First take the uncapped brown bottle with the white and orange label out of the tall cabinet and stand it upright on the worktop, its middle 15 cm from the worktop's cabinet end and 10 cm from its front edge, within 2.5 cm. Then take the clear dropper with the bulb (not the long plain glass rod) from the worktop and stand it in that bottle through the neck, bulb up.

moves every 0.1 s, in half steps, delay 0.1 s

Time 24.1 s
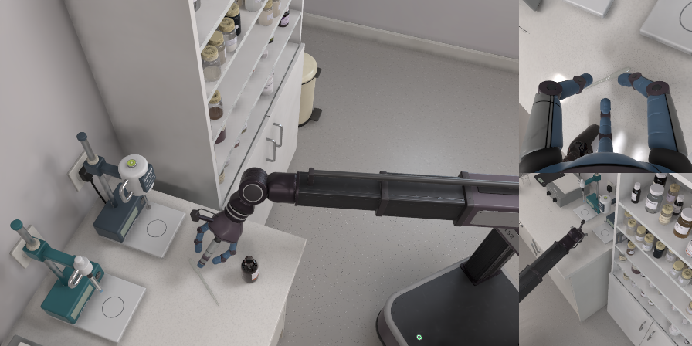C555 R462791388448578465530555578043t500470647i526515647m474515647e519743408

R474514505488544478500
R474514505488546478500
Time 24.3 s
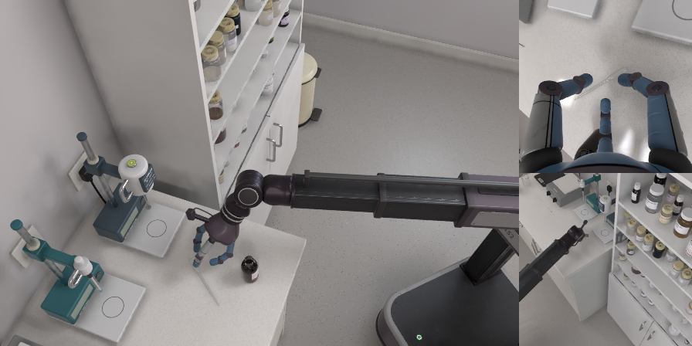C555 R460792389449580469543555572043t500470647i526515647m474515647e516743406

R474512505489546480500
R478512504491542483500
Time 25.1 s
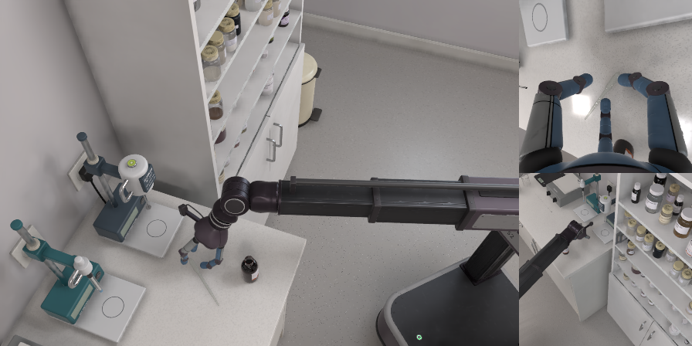C555 R455795390452585478570552549043t500470647i526515647m474515647e509743402

hold
hold
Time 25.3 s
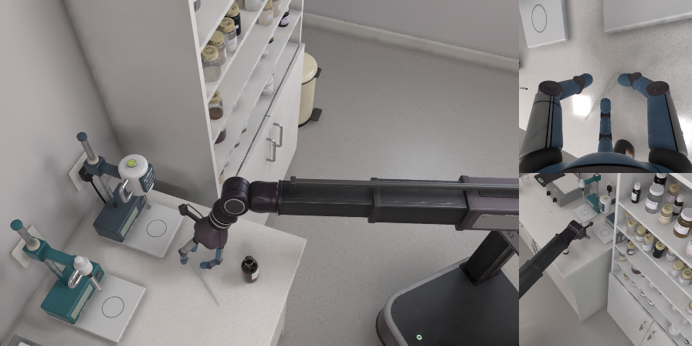C555 R455795390452585478570552549043t500470647i526515647m474515647e509743402

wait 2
R498506499504500495500
R498514499506500485500
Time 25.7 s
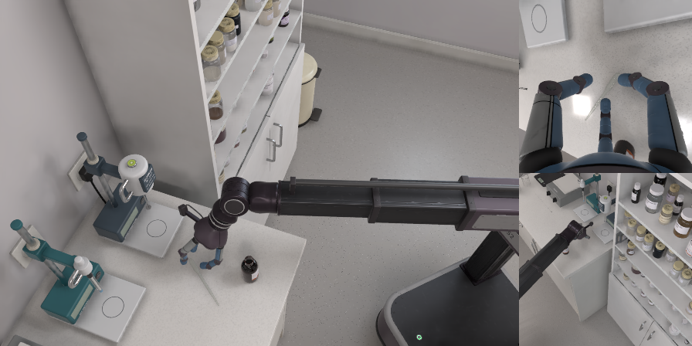C555 R455795390452585478570552549043t500470647i526515647m474515647e509743402

R497526497511500476500
R495530496514500469500
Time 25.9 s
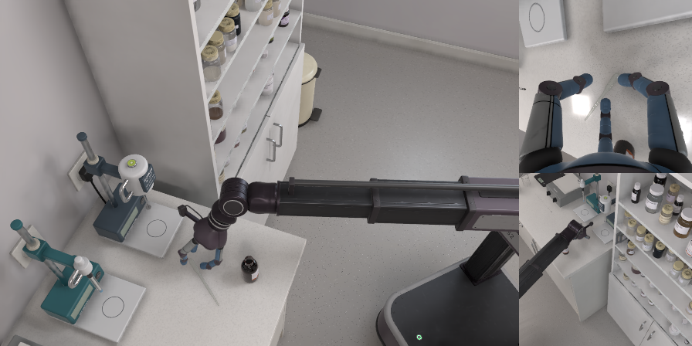C555 R455797390455587480572548550043t500470647i526515647m474515647e506743401

R495532496517500463500
R495530496518500461500
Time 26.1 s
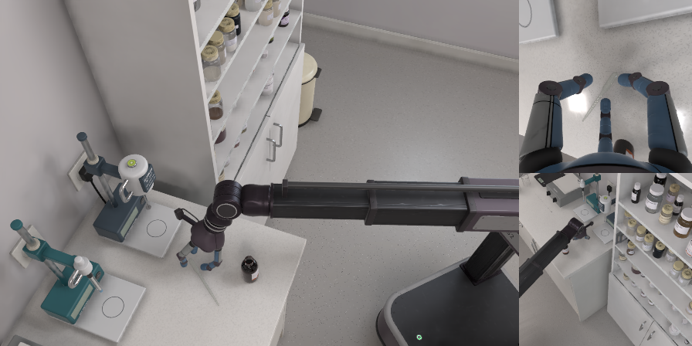C555 R455799390463591483576540551043t500470647i526515647m474515647e501743399

R495526496518502461500
R495520496518502461500
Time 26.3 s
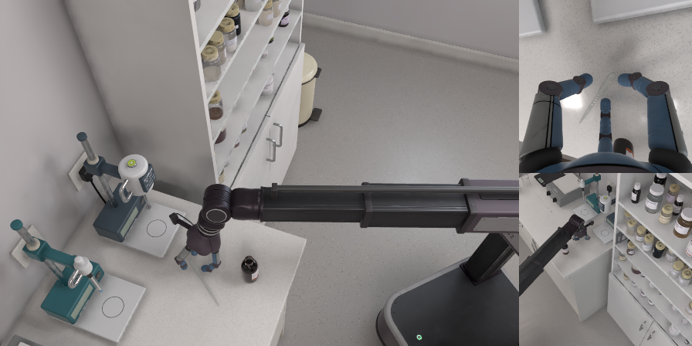C555 R455802390473596488580529553043t500470647i526515647m474515647e494743396

R496514499515502465500
R496508499514500469500
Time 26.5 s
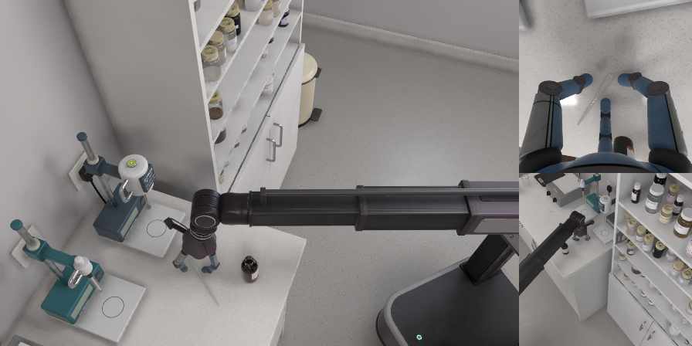C555 R454804389483598493582518554043t500470647i526515647m474515646e488743393

R496504499512500474500
R498502499510500480500m499502501
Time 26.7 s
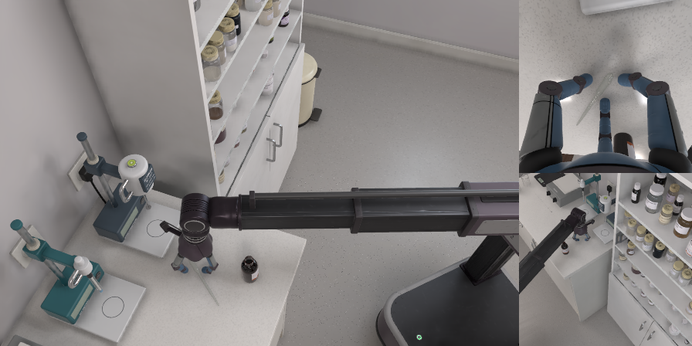C555 R455804389492600496584509554042t500470647i525514646m475513646e483743391

R498502499506500487500i501501500
Rm499503501
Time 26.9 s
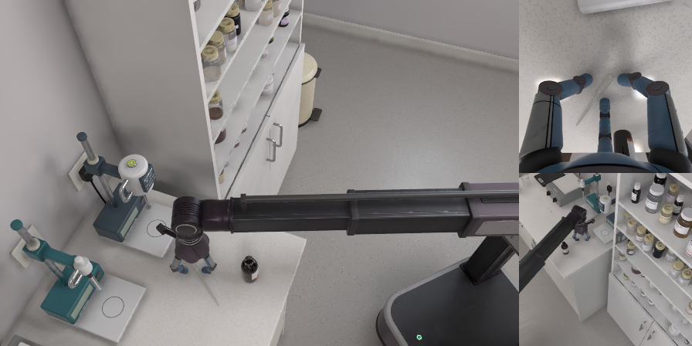C555 R454804389498600499584502554042t500470647i525514646m475514646e480743390

R500500500501500496500
hold
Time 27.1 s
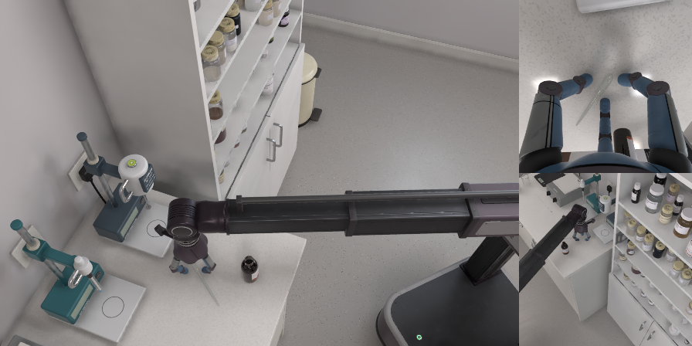C555 R454804390499600500584501554043t500470647i526515646m474514647e480743390

hold
Rt500503500i498499500m502499500
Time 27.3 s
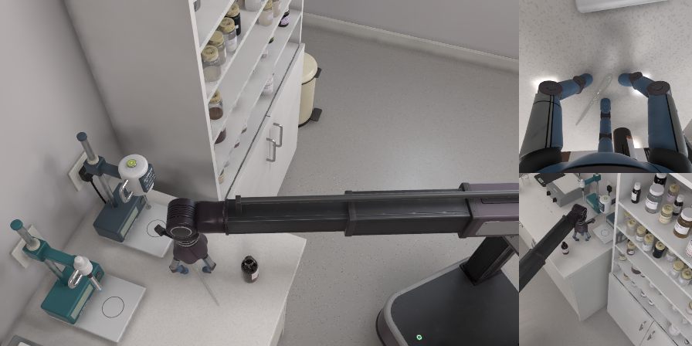C555 R454804390500600500584500554044t500470647i526515646m474515647e479743390

Rt500509500i493496500m507496500
Rt500512500i490494500m510494500
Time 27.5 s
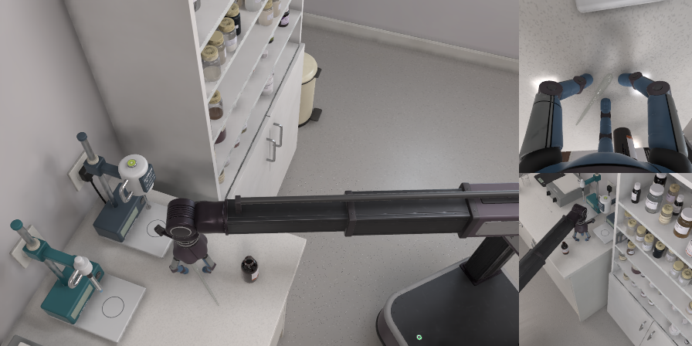C555 R455804389500600500584500554039t500473647i524514646m476514647e479743390

Rt500511500i490494500m510494500
Rt500503499i497498499m504498499
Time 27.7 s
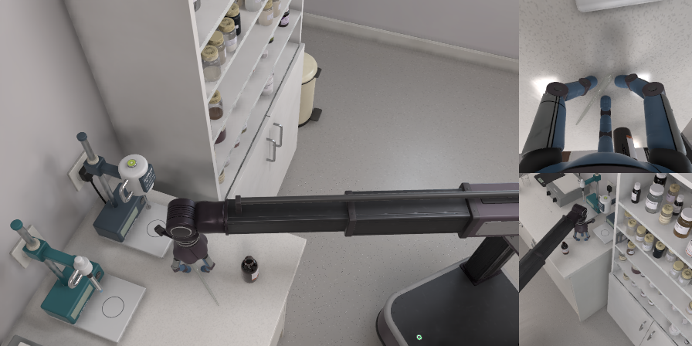C555 R455804389500600500584500554024t500481647i518510647m482510647e479743390

Rt500505498i495497498m506496497
Rt500505498i495498498m505497497
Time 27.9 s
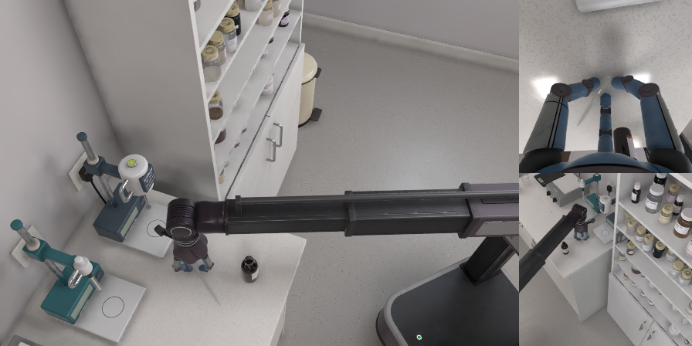C555 R454805390500600500584500554020t500482646i516509646m485509646e479743390

hold
Ri497498499m503498499
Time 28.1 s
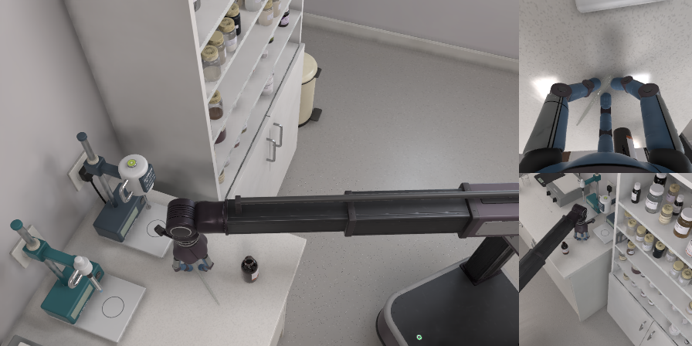C555 R454804390500600500584500554016t500484646i514509645m487509645e479743390

R500500500
Rm502497500
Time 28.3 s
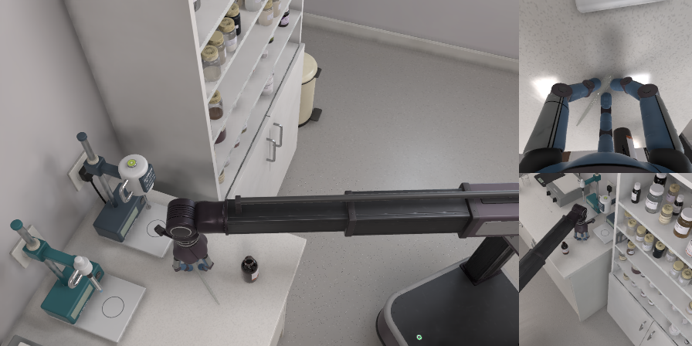C555 R454805390500600500584500554016t500484646i513509645m487509645e479743390

Rm502497499
hold
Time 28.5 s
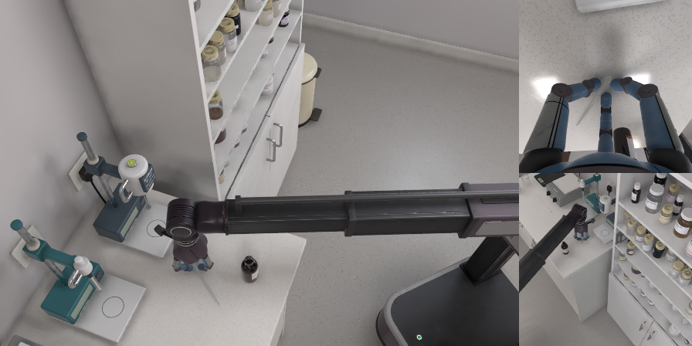C555 R454804390500600500584500554016t500484646i513509645m487509646e479743390

R500496500
R500484500e500484500
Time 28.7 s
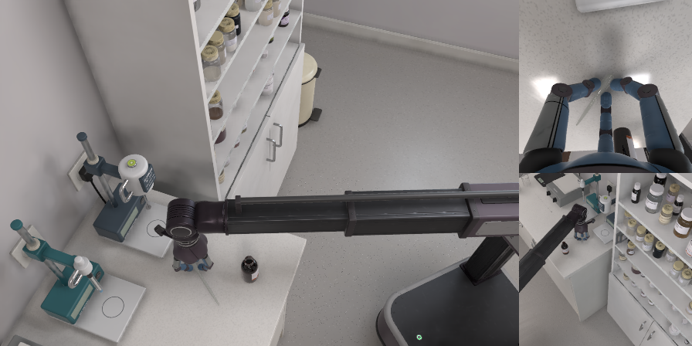C555 R454804390500600500584500554016t500483646i513509645m487508645e479743390

R500472500e500472500
R500466500e500466500
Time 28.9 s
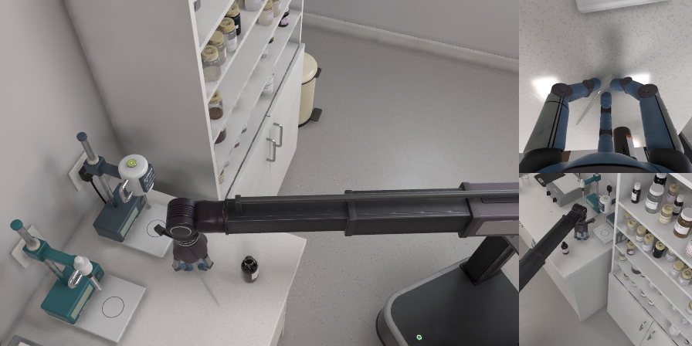C555 R454803390500600500584500554016t500483646i513509645m487508645e479741390

R500474500e500474500
hold
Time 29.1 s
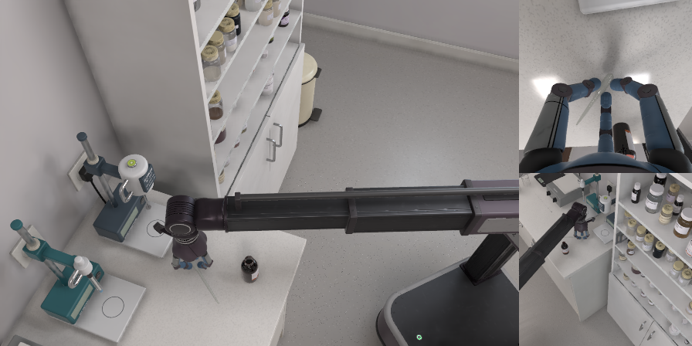C555 R455800390500600500584500554016t500483646i513509645m487508645e479738390

hold
hold
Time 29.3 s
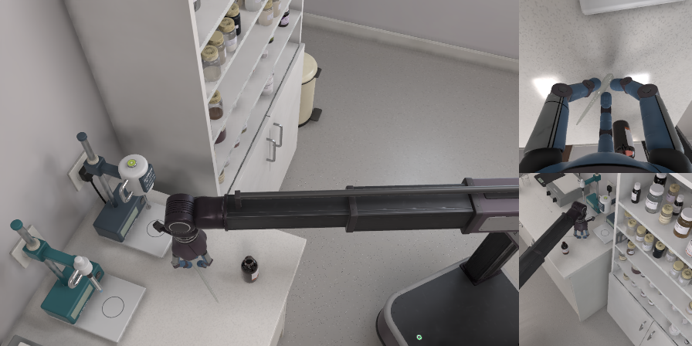C555 R454799390500600500584500554016t500483646i513509645m487508645e479738390

R502500501494498507500
R502498501487494515500
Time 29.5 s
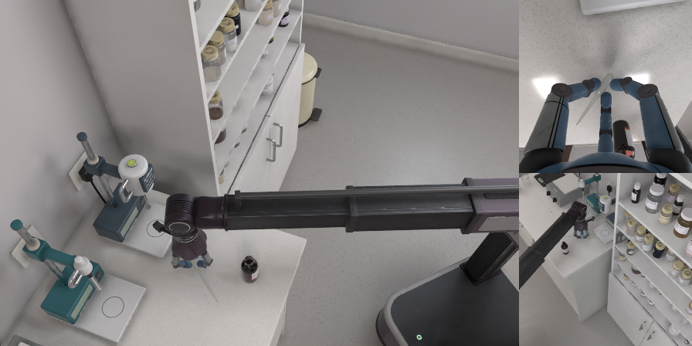C555 R454799389500600500584501554016t500483646i513509645m487508645e480738390

R506496502480492525500
R510490503475488534500
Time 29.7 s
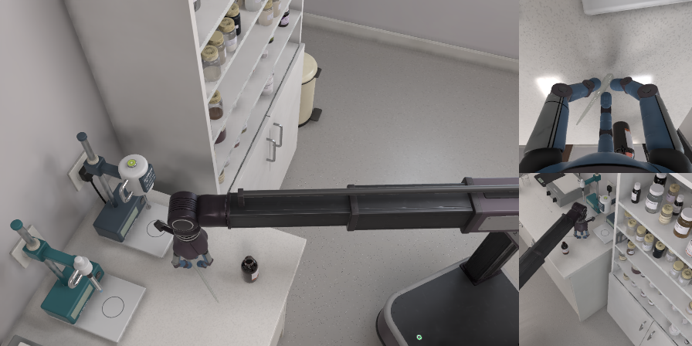C555 R455799389494600495582508556016t500483646i513509645m487508645e483738393

R512484502474486538500
R516476503475486541500
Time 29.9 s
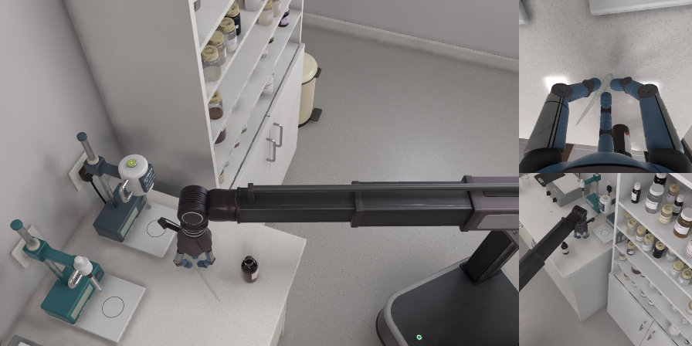C555 R455798389484598487579520558016t500483646i513509645m487508645e490738397

R518470501477484541500
R521464500479484542500
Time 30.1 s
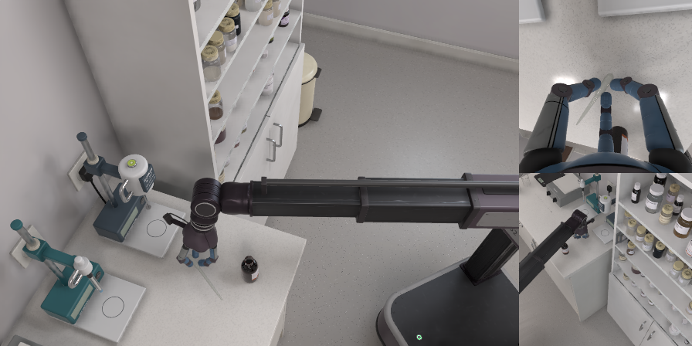C555 R456796389474594480573533559016t500483646i513509645m487508645e497738401

R523460501481482544500
R525456499482480545500
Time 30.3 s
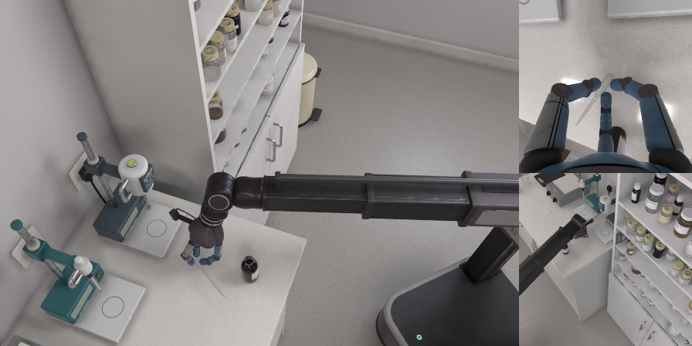C555 R458793389464589473566545560016t500483646i513509645m487508645e505738404

R528452498487480544500
R530450498489480545500
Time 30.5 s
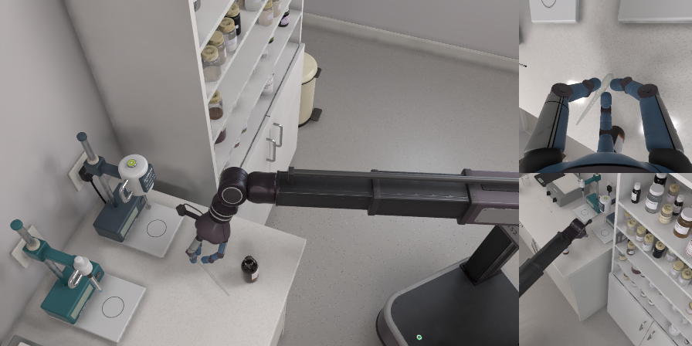C555 R460789389455583467556555562016t500483646i513509645m487508645e512738407

R532446499493480546500
R534446498495480546500
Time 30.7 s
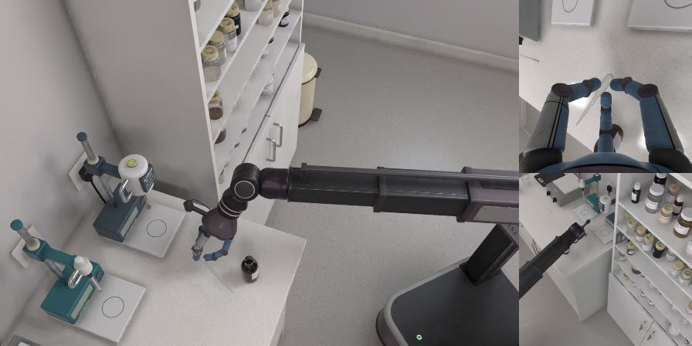C555 R462785388447576462545563563016t500483646i513509645m487508645e519738409

R534444498499480546500
R537442496503480547500
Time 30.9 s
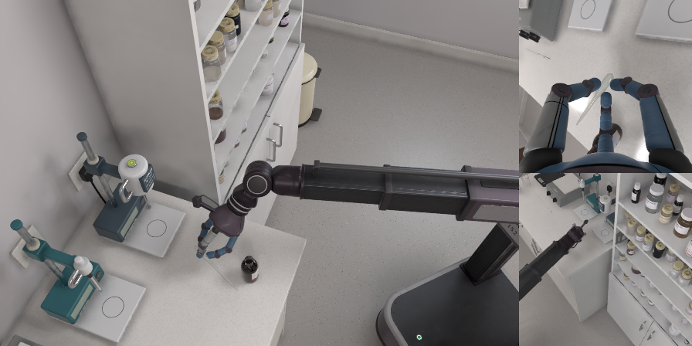C555 R464780388440568459533568565016t500483646i513509645m487508645e526738411

R537442496505480545500
R537442494507482546500
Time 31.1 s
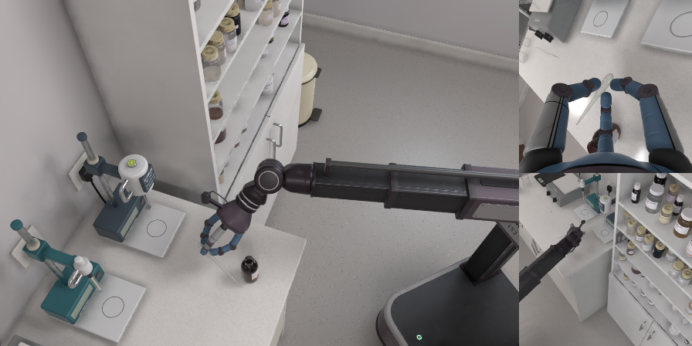C555 R467776388434561456520571567016t500483646i513509645m487508645e532738412

R537442494510482545500
R537444496513484546500
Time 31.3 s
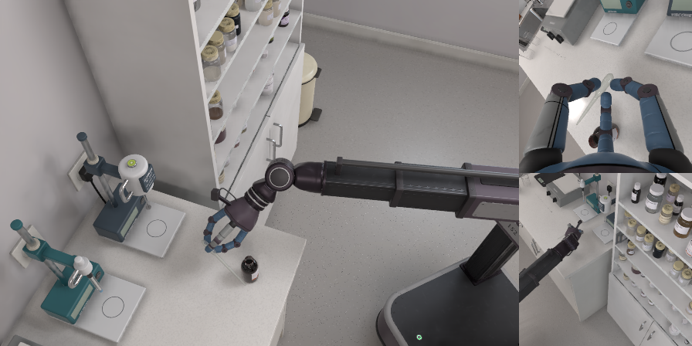C555 R470771387429553454508571570016t500483646i513509645m487508645e538738413

R538446497515484546500
R538446497517486547500
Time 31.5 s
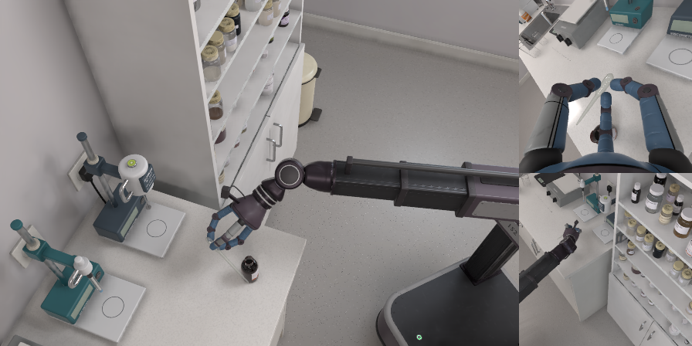C555 R473766387425546453496568573016t500483646i513509645m487508645e544738413

R539448495518486545500
R537448494520488546500
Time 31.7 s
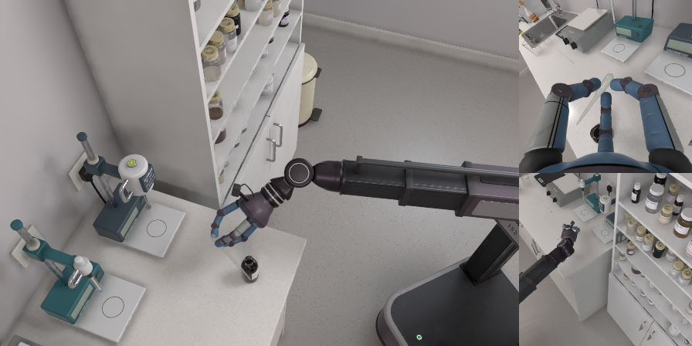C555 R476762387421539452485563576016t500483646i513509645m487508645e549738413

R537450494522488544500
R537452494524490545500
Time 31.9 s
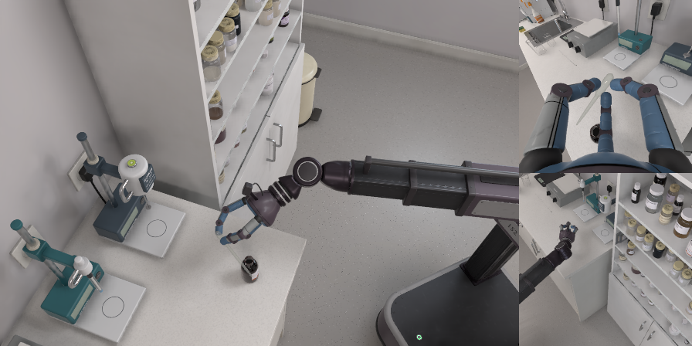C555 R479757386419532451475556579016t500483646i513509645m487508645e554738413

R537454494525492543500
R535456494527494542500
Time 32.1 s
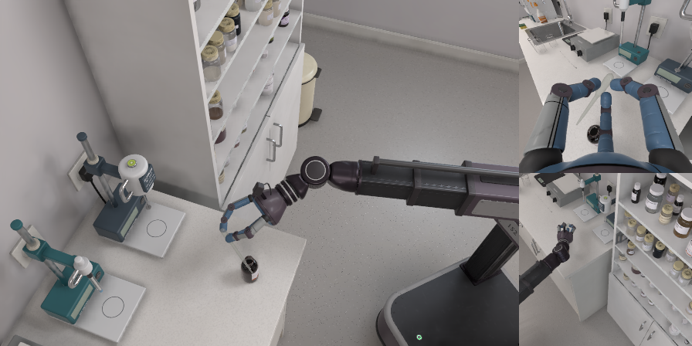C555 R482754386417526451467547582016t500483646i513509645m487508645e558738412

R535456496527494542500
R535458496529494542500
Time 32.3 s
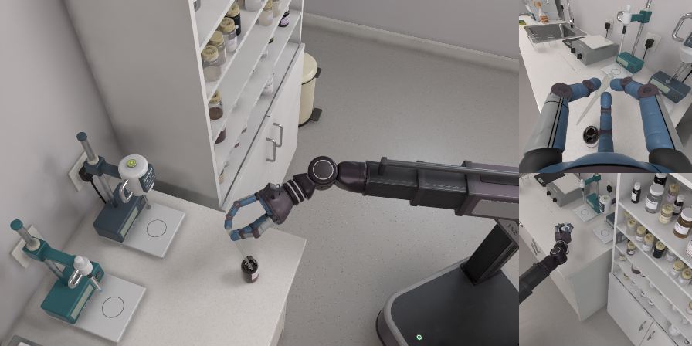C555 R485750385415520452461537584016t500483646i513509645m487508645e562738412

R535458496530496540500
R533462495528498538500
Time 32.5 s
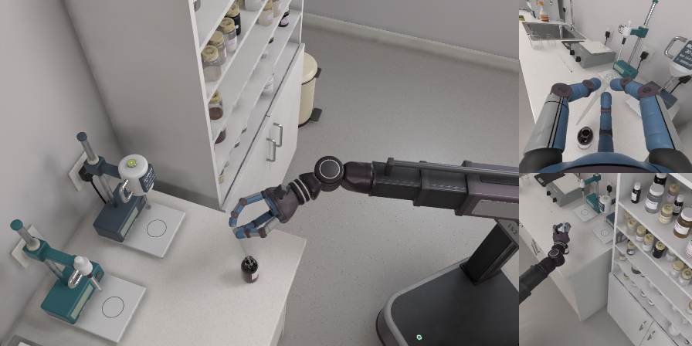C555 R487746385414514452456525586016t500483646i513509645m487508645e565738411

R529466494525498535500
R524472497522498530500
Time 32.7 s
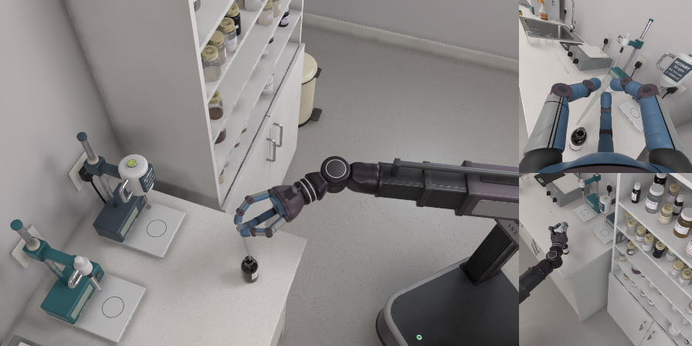C555 R490743385413509452454514588016t500483646i513509645m487508645e568738411

R518478497518500522500
R513486500512500516500
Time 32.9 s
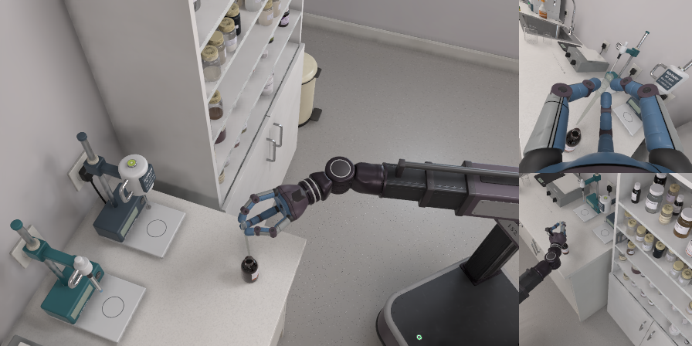C555 R492741385412506452453505588016t500483646i513509645m487508645e570738410

R507492498
R504496499503500505500
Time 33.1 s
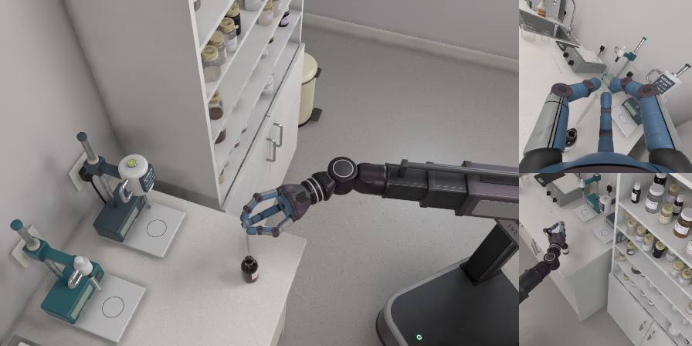C555 R492740384412504453453501588016t500483646i513509645m487508645e571738410

hold
hold
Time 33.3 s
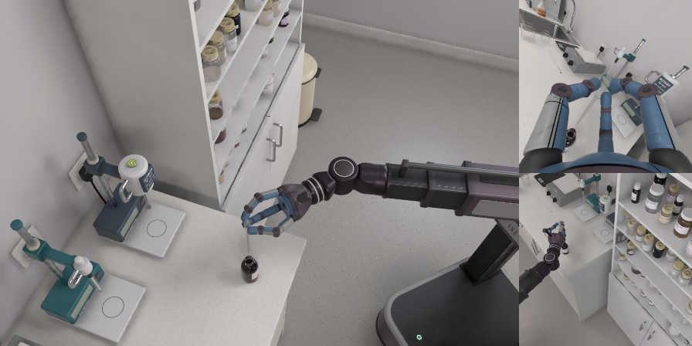C555 R493740384412504453453501588016t500483646i513509645m487508645e571738410

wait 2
R498504499
R500512500e500514500
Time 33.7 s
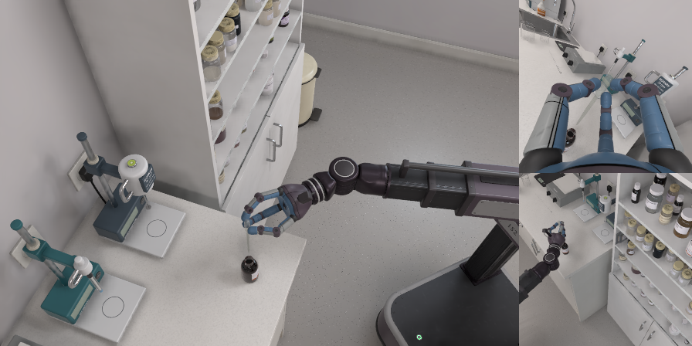C555 R493740384412504453453501588016t500483646i513509645m487508645e571738410

R500528500e500530500
R500546500e500544500
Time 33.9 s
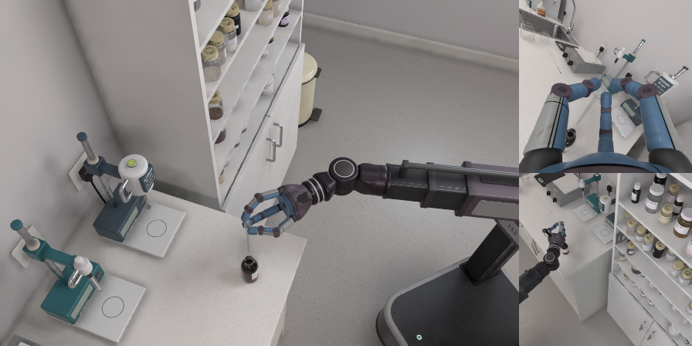C555 R493741384412503453453501588016t500483646i513509645m487508645e571740410

R500562500e500554500
R500574500e498560499
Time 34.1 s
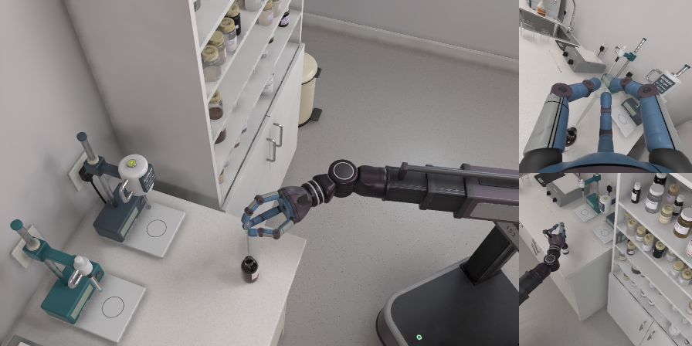C555 R493745384412503453453501588016t500483646i513509645m487508645e571744410

R500572500e500560500
R500570500e500560500
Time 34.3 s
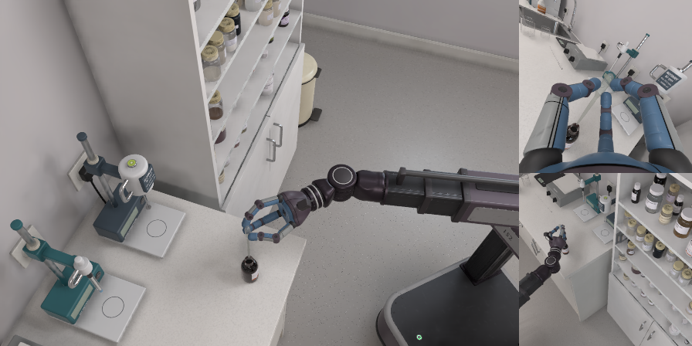C555 R493750384412505453453501588016t500483646i513509645m487508645e571749410

R500568500e500560500
R500566500e500560500
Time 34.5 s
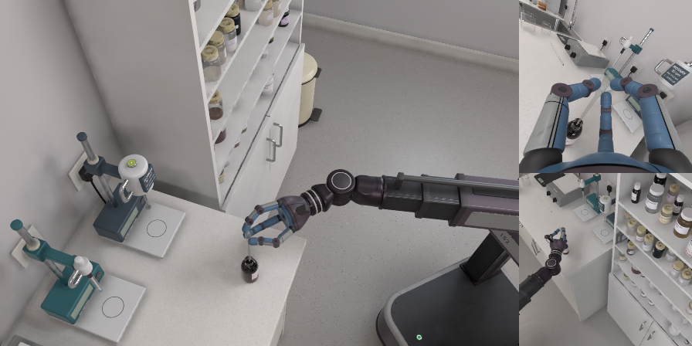C555 R493756384412505453453501588016t500483646i513509645m487508645e571754410

R500564500499500504500e500560500
R500564500e500560500
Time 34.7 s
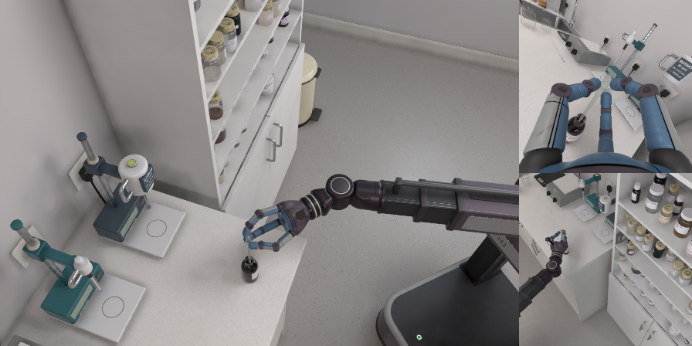C555 R493761384412505453453501588016t500483646i513509645m487508645e571759410

R500566500e500560500
R500562500e500560500
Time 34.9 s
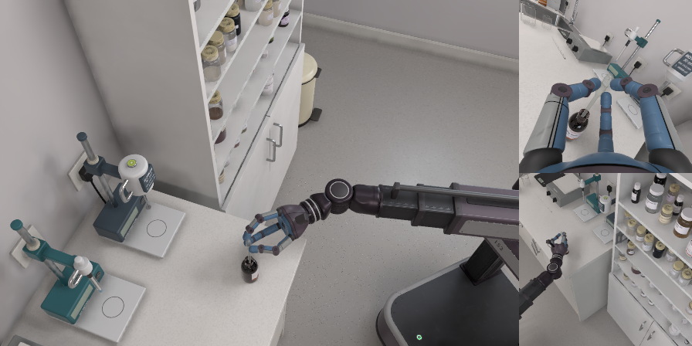C555 R493766384412505453453500588016t500483646i513509645m487508645e571764410

R500552500e500558500
R500534500e500542500
